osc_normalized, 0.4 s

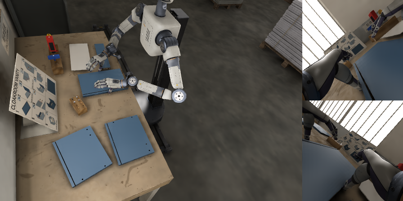R 520 20 900, 53 35 -77, 63 45 64, 96, tips 14 -11 123, 21 106 124, 4 106 125, -13 107 122, -28 104 102. L 510 210 901, 61 -18 -77, -73 26 -64, 96, tips 14 13 123, 21 -106 124, 4 -106 125, -13 -107 122, -28 -104 102. Base. Camera 704 1095 1888, -37 -53 -76, -90 40 16

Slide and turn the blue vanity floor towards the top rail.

[0.013, -0.090, 0.005, 0.000, 0.000, 0.000, -1.00, 0.002, -0.007, -0.002, 0.000, 0.000, 0.000, 0.000, 0.000, 0.000, 0.000, 0.000, 0.000, 0.000, 0.000, 0.000, 0.011, 0.095, 0.010, 0.000, 0.000, 0.000, -1.00, 0.000, 0.000, 0.000, 0.000, 0.000, 0.000, 0.000, 0.000, 0.000, 0.000, 0.000, 0.000, 0.000, 0.000, 0.000, 0.000, 0.000, 0.000]
